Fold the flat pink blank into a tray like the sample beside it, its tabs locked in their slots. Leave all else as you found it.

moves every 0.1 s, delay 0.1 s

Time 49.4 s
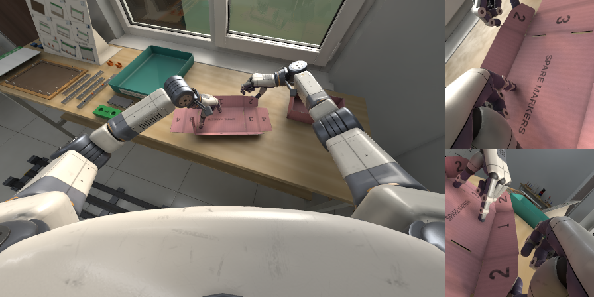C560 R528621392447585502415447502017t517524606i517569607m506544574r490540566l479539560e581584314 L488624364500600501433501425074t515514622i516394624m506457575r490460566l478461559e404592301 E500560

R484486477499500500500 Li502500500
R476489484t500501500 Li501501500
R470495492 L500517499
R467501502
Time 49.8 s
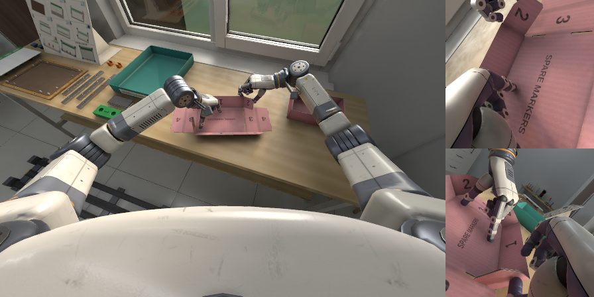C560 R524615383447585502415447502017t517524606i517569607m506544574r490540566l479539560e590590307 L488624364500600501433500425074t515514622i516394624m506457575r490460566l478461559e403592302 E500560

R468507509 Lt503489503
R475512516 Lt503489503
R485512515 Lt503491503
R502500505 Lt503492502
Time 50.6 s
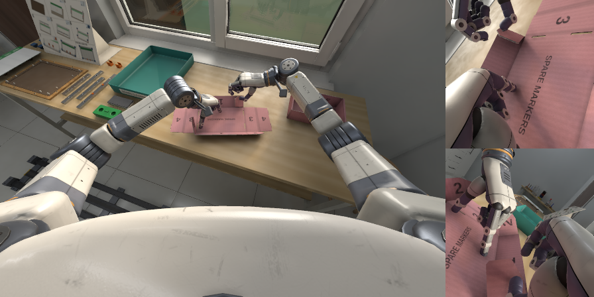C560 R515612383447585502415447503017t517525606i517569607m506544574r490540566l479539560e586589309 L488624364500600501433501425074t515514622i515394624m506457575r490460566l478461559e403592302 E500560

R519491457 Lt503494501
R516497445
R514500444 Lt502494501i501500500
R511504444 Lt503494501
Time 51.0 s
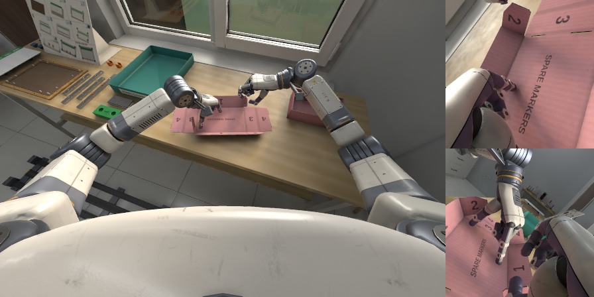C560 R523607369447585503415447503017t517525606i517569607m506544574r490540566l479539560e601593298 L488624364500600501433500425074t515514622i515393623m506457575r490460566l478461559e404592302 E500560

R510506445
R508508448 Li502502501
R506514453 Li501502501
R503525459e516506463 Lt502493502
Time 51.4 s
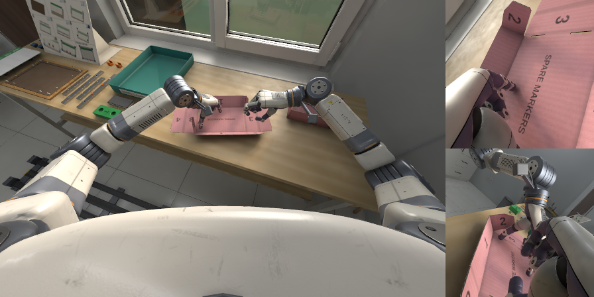C560 R527608347447585503415447503017t517525606i517569607m506544574r490540566l479539560e614595281 L488624364499600501433500426075t515514622i515393623m506457575r490460566l478461559e404592302 E500560

R502534469 Li501502501
R500535489 Lt503493502
R500527509 Li502502501
R499509523
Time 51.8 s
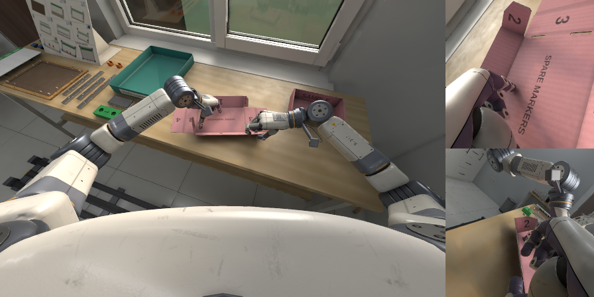C560 R528619335447585502415447503017t517525606i517569607m506544574r490540566l479539560e619598270 L488625364500600501433501426075t514515621i515394623m506457575r490460566l478461559e404592302 E500560

R497492528
R491482527 Li502502501
R484483523
R476487517
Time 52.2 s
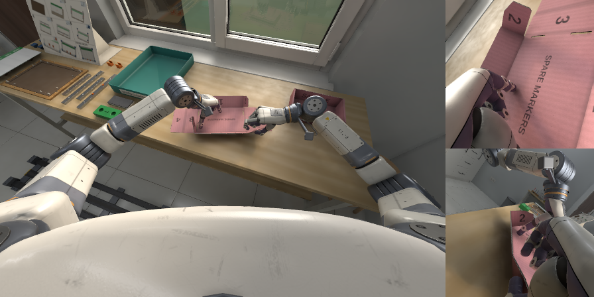C560 R527618343447585502415447502017t517524606i517569607m506544574r490540566l479539560e614599276 L488625364500600501433500426075t515515622i515394624m506457575r490460566l478461559e404592302 E500560

R470493511
R467500503
R469507496 Li502503501
R476514490
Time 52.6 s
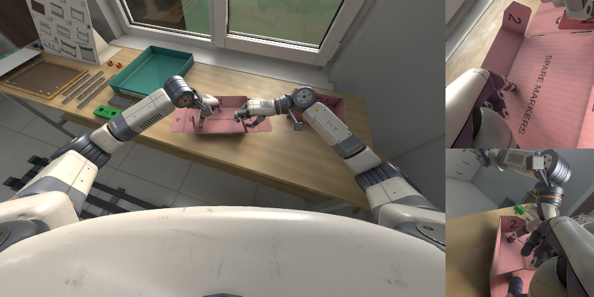C560 R517614347447585502415447502017t517524606i517569607m506544574r490540566l479539560e609599284 L488625364500600501433501426075t515515622i515394624m506457575r490460566l478461559e404592302 E500560

R486513489
R503499498
R518483508
R528475512500501499500
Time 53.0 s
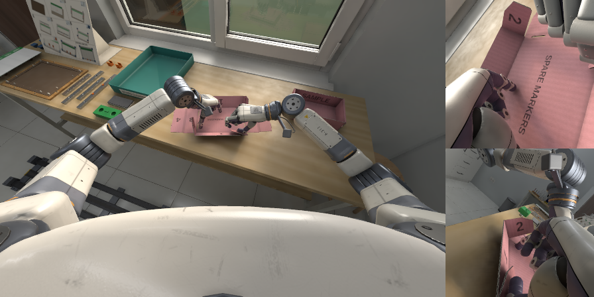C560 R510618343447585502415447502017t517524606i517569607m506544574r490540566l479539560e607601283 L488625364500600501433501426075t515515622i515394623m506457575r490460566l478461559e404592302 E500560

R531476516499501496500
R531483529499502492500e505482515 Li501504502
R531490542499502489500
R533500542499499484500
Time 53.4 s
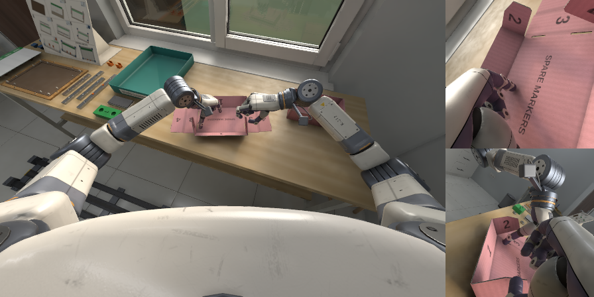C560 R522608349451587502413451504017t517525606i517569607m506544574r490540566l479539560e612595285 L488625364500600501433501426075t515515622i515394623m506457575r490460566l478461559e404592302 E500560

R536507535499497481500
R538513525499496479500
R539519517500496481500 Li502504501
R540525510500497487500
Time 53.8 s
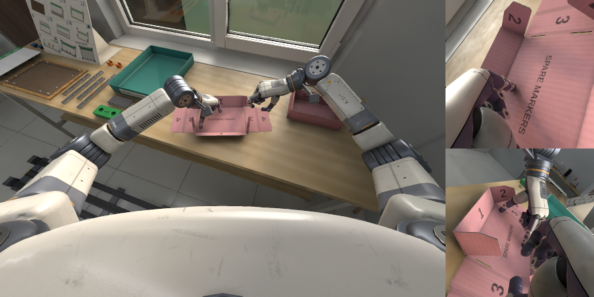C560 R536609362471596501404471502017t517525606i517569607m506544574r490540566l479539560e610586295 L488624364500600501433501426075t515515622i515394624m506457575r490460566l478461559e404592302 E500560

R536527505
R523520503 Li501505502
hold
Lt502493501i501507502
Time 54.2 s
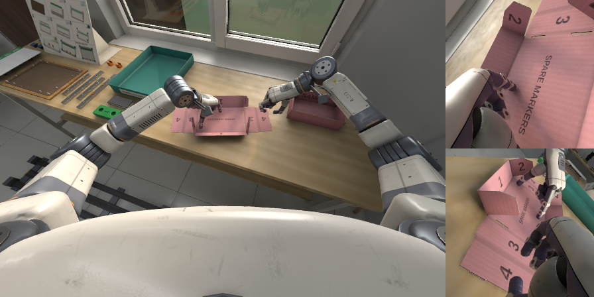C560 R549618363482598500402482500017t517525606i517569607m506544574r490540566l479539560e612584294 L488624364500600501433501426075t515515622i515394623m506457575r490460566l478461559e403592302 E500560

Li502508502
hold
Li502510503
Li502512504
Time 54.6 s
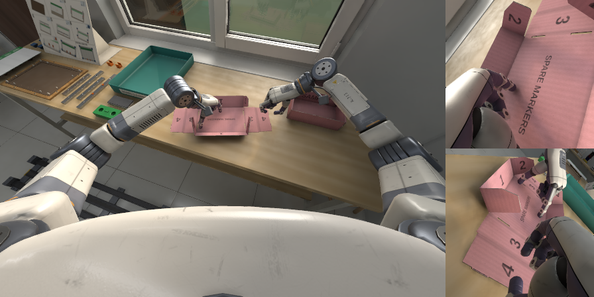C560 R549618364482598500402482499017t517525606i517569607m506544574r490540566l479539560e612584294 L488624364500600501433501426075t515515621i515393623m506457575r490460566l478461559e404592302 E500560

R501505502499500499500 Li502514504
R503516501499500496500 Li502515504
R505527501500500493500 Lt503492503
R503529501500500494500
R500522502
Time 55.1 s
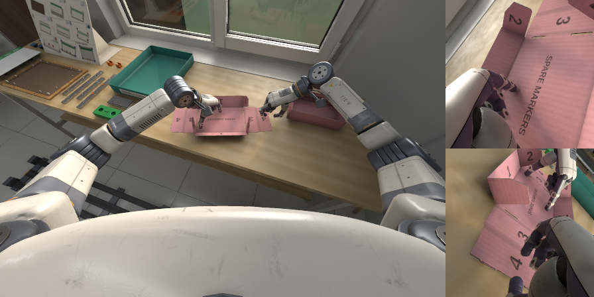C560 R551624363488599500401488499017t517525606i517569607m506544574r490540566l479539560e612585293 L488624364501600502433502426076t515516621i515395624m506457575r490460566l478461559e403592301 E500560

R497515502 Lt502490502
R495510502 Lt502491502
R489506502
R485505501 Lt503491502
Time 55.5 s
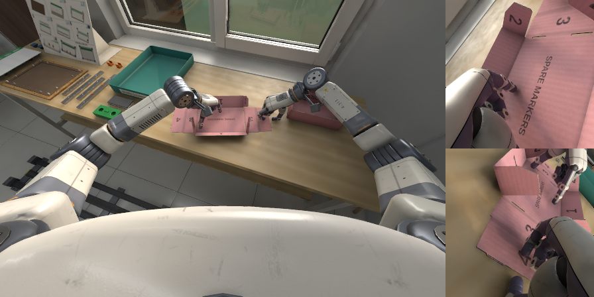C560 R550628364489599501401489500016t517525605i517569607m506544574r490540566l479539560e611587294 L488624364500600502433502425075t515515621i515395624m506457575r490460566l478461559e403592302 E500560

R487504501t500499501
R492503501
R494502501t500501501
R494501501 Lt503492502
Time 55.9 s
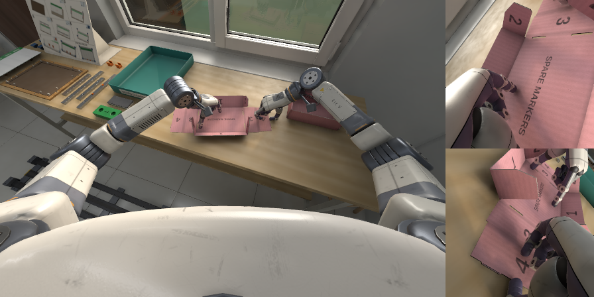C560 R547628364490599501401490500019t517522607i517569607m506544574r490540566l479539560e610587295 L488624364500600502433502425075t514515621i515396624m506457575r490460566l478461559e403592301 E500560

R494499501
R495498501t501503499
R494496501t501504498
R494494501t501505497
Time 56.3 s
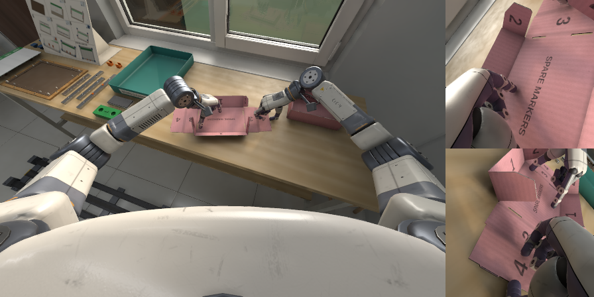C560 R546627363490599500401490500020t517521609i517569607m506544574r490540566l479539560e610587295 L488624364500600502433502426075t515516621i515396624m506457575r490460566l478461559e403592301 E500560

R493492501500500502500t501506497 Lt504492502
R492491501499500504500t500507496
R490490501499500506500t500508496
R489490501499499507500t500509496
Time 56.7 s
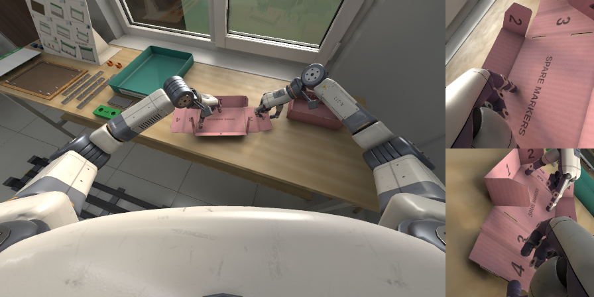C560 R546624364487599500401487500021t517520608i517569607m506544574r490540566l479539560e610586295 L488624364500600502433502426075t515516621i515396624m506457575r490460566l478461559e403592301 E500560

R487491501500499507500t500509496
R485491501500499507500t500510497
R483493501499500506500t500509497
R487496501499500505500
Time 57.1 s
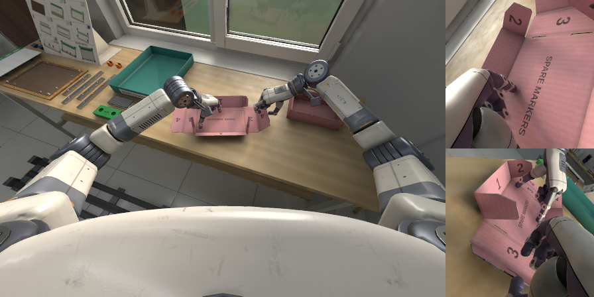C560 R542618364479598501402479500016t517525603i517569607m506544574r490540566l479539560e610586295 L488624364500600502433502426075t515516621i515396624m506457575r490460566l478461559e403592301 E500560

R504499502
R521502502t501501502
R526512502499500501500t501498504
R520521502t500494504
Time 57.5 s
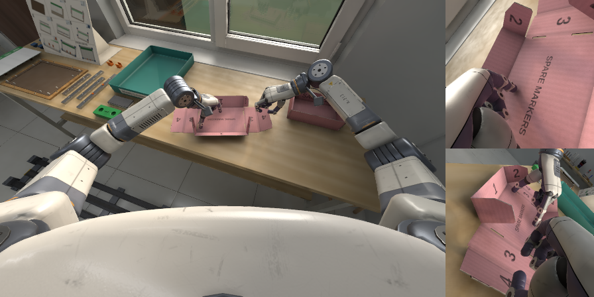C560 R545617363476597501403476500010t517531603i517569607m506544574r490540566l479539560e611586294 L488624364501600502433502426075t515516621i516396624m506457575r490460566l478461559e404592301 E500560

R508526502499500501500 Li501513503
R499523502500500502500
R489517501t500498500
R483506502
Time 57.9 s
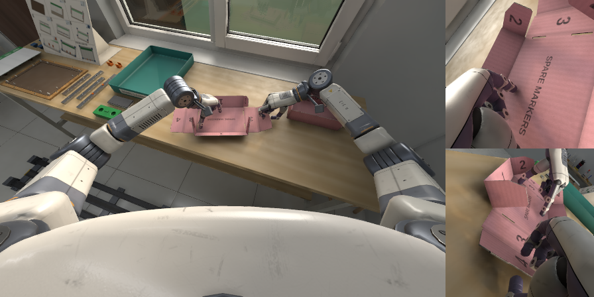C560 R548625363474597500403474500016t517525606i517569607m506544574r490540566l479539560e611588292 L488624364501600502433502426075t515516621i516396624m506457575r490460566l478461559e403592301 E500560

R481490502500500501500
R482475502500500502500
R483467502500500504500
R482467502499500505500
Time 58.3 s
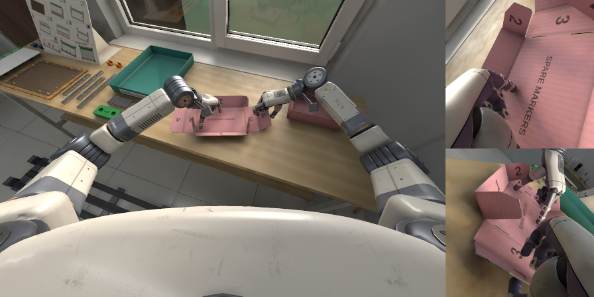C560 R541620363472596501404472500017t517524606i517569607m506544574r490540566l479539560e610589293 L488624364501600502433502426075t515516621i515396624m506457575r490460566l478461559e403592301 E500560

R478471502499500505500e492500507
R473474502500500505500e490501509
R469479501500500505500t499500500
R467484502500500505500
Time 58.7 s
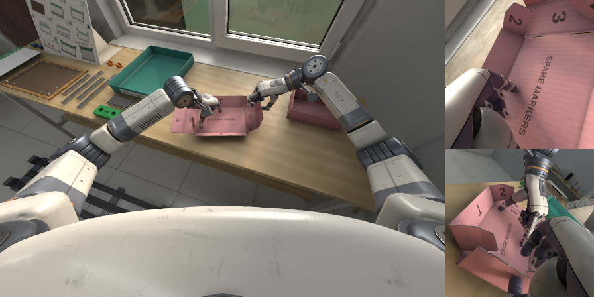C560 R533610363467594500406467500017t517524606i517569607m506544574r490540566l479539560e607588296 L488624364501600502433502426075t515516621i515396624m506457575r490460566l478461559e403592301 E500560

R463491502499500506500
R461497502499500505500
R465500502500500504500
R474498501t500501500
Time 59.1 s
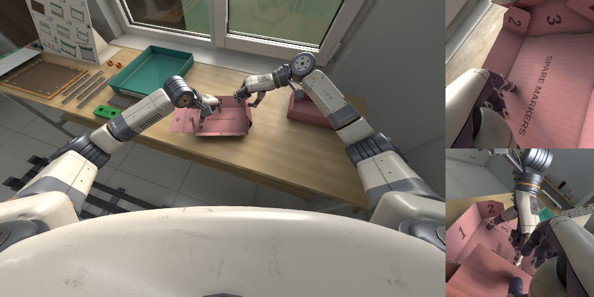C560 R518605363460592500408460500017t517524606i517569607m506544574r490540566l479539560e602589300 L488624364500600502433502426075t515516621i515396624m506457575r490460566l478461559e403592301 E500560

R492488497500500497500
R506482489499500493500
R511490471500500490500
R507506454500500491500
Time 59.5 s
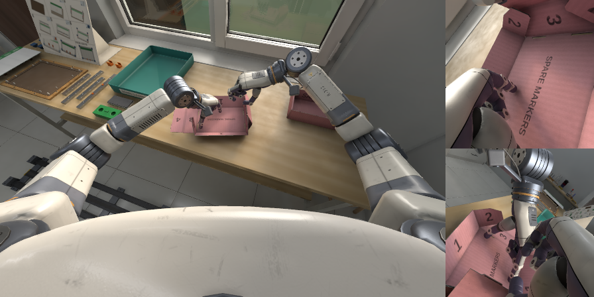C560 R515601361463593500407463500017t517525606i517569607m506544574r490540566l479539560e601587302 L488624364501600502433502426075t515516621i515396624m506457575r490460566l478461559e403592301 E500560

R502520450500500492500
R500525459499500495500
R500528473499500497500
R500527485
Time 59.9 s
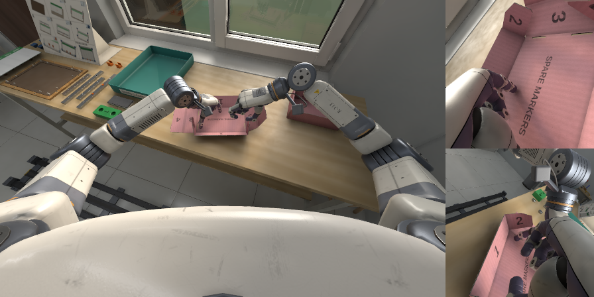C560 R517606343473596501404473500016t517525606i517569607m506544574r490540566l479539560e610587294 L488624364501600502433502426075t515516621i515396624m506457575r490460566l478461559e403592301 E500560

R500520502
R499512516 Li501513503
R498506526
R497504529t500499500
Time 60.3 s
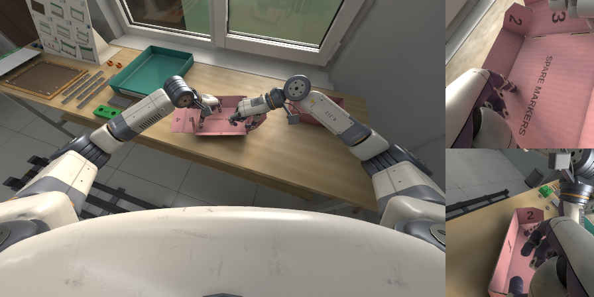C560 R517613343474596501404474500016t517525606i517569607m506544574r490540566l479539560e611590291 L488624364501600502433502426075t515516621i515396624m506457575r490460566l478461559e403592301 E500560

R496507530
R497511528 L499513498
R497517519 L499497498
R498519510 L499479498
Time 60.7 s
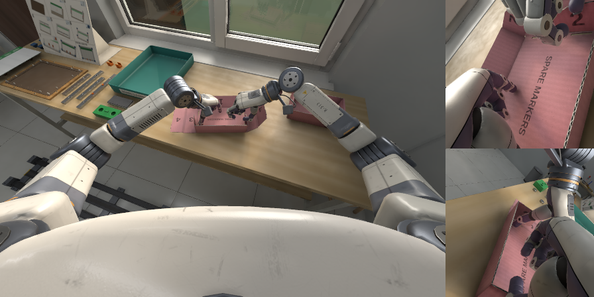C560 R516614353474597500403474500016t517525606i517569607m506544574r490540566l479539560e605590297 L488624364500600501433501426074t515515621i515395624m506457575r490460566l478461559e403592301 E500560

R499518503 L500466499
R499517501 L501463502500498499500t498501501i500496500
R499516501t498497504 L501475504497494497500t497503501i499488498
Rt498496505 L502484505495489495500t497503500i499489497
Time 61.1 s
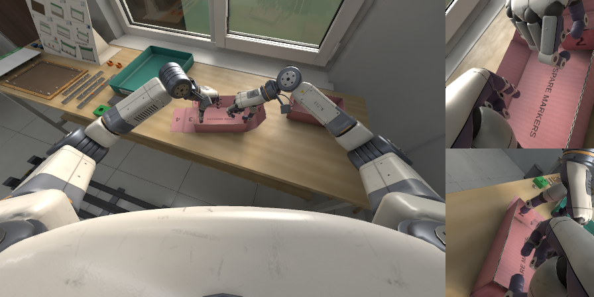C560 R516615355475597501403475500014t518527603i517569607m506544574r490540566l479539560e604590298 L488613363500600501434501425065t517510624i516404627m506457575r490460566l478461559e403589304 E500560

L502491506493485493500i500493498
Rt497495505 L502493508493482492500i500497499
Rt497494505 L503494510493482492500t500501500
Rt497493505 L503496511493482492500
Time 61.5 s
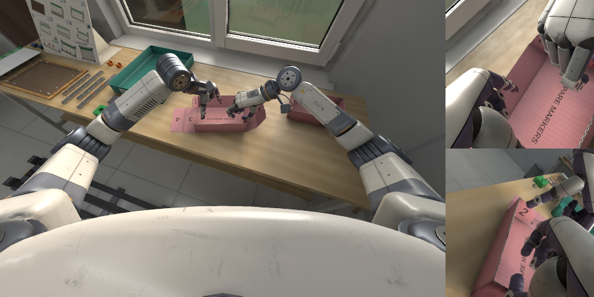C560 R516615355476597501403476500014t518527604i517569607m506544574r490540566l479539560e604589298 L489608364510599494450500413071t515512623i516395624m506457575r490460566l478461559e405588305 E500560

Rt497493505 L504496512493482492500e508501504
Rt497492505 L505498513492482492500e509501504
Rt497492505 L506498515493482492500
L506499516493481491500
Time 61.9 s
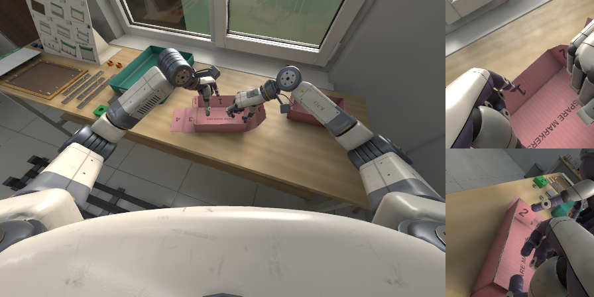C560 R515615355476597501403476500015t517526605i517569607m506544574r490540566l479539560e604589298 L491606367521597489469496405072t515512623i515395624m506457575r490460566l478461559e408589307 E500560

Rt497492505 L507501517493481492500
L507502516493483493500
Rt497491505 L505502512495490495500
Rt496491504 L502502507498496498500
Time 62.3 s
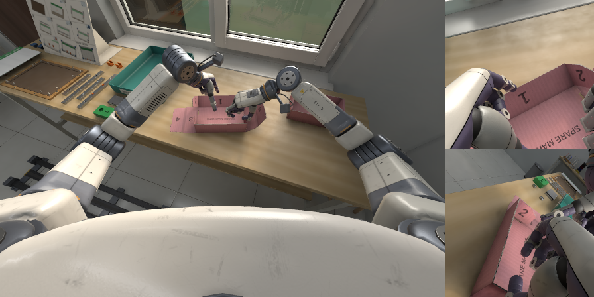C560 R515615355476597501403476500016t517526606i517569607m506544574r490540566l479539560e604589298 L494606372535593487492489401072t515512623i515395624m506457575r490460566l478461559e414591308 E500560

L500502503
hold
L501502502500500500500
Rt497491504
hold
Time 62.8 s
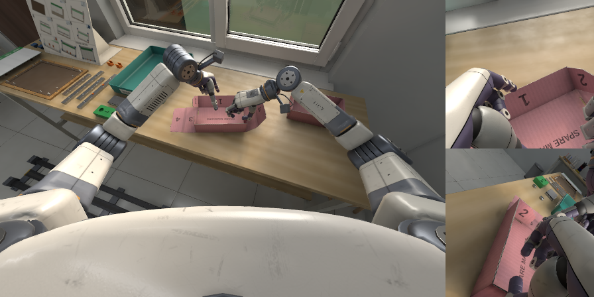C560 R515615355476597501403476500016t517525607i517569607m506544574r490540566l479539560e604589299 L494605373537592487495488401072t515512623i515395624m506457575r490460566l478461559e415591309 E500560

Rt497491503 L500502503
hold
Rt497491502
Rt497492502
Rt497492501
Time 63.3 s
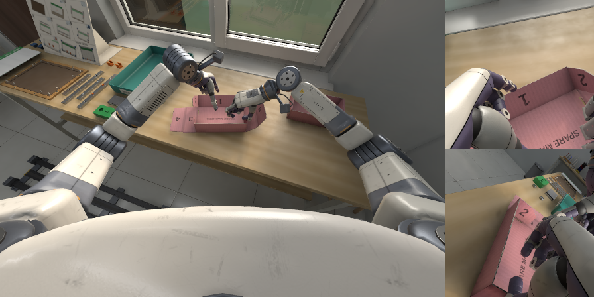C560 R515615355476597501403476500017t517524606i517569607m506544574r490540566l479539560e604589298 L494605373537592487495488401072t515512623i515395624m506457575r490460566l478461559e415591308 E500560

Rt497493501
hold
Rt498494501
Rt499494500
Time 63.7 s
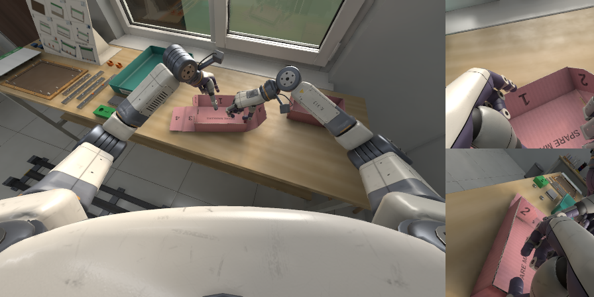C560 R515615355476597501403476500018t517524605i517569607m506544574r490540566l479539560e604589298 L494605373537592487495488401072t515512623i515395624m506457575r490460566l478461559e415591308 E500560

Rt499493500
hold
Rt500492501
hold
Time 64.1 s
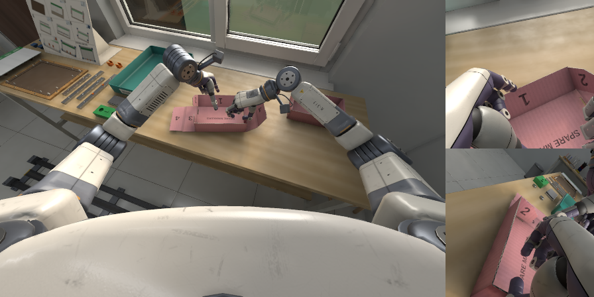C560 R515615355476597501403476500018t517523605i517569607m506544574r490540566l479539560e604589298 L494605373537592487495488401072t515512623i515395624m506457575r490460566l478461559e415591308 E500560

Rt501492501
Rt502492501
hold
Rt502493501
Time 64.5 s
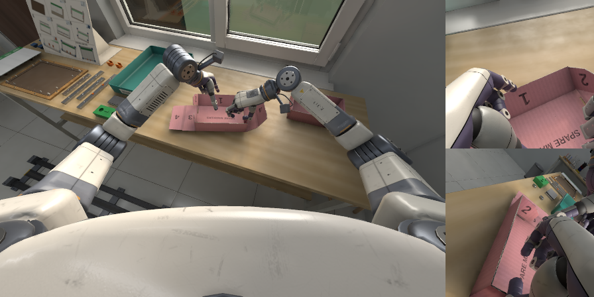C560 R515615355476597501403476500019t518522605i517569607m506544574r490540566l479539560e604589298 L494605373537592487495488401072t515512623i515395624m506457575r490460566l478461559e415591308 E500560

Rt503493501
hold
hold
hold
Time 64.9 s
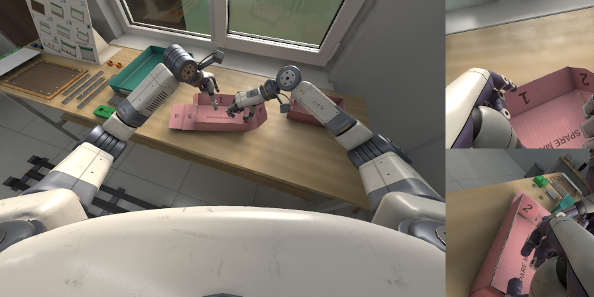C560 R515615355476597501403476500019t519522605i517569607m506544574r490540566l479539560e603589299 L494605373537592487495488401072t515512623i515395624m506457575r490460566l478461559e415591308 E500560

hold
Lt500502499i500496498m500499503r500500501
Lt499510495i502488494m499490521r499499513l500500502
Lt500517490i504482490m498458539r497480539l500495527
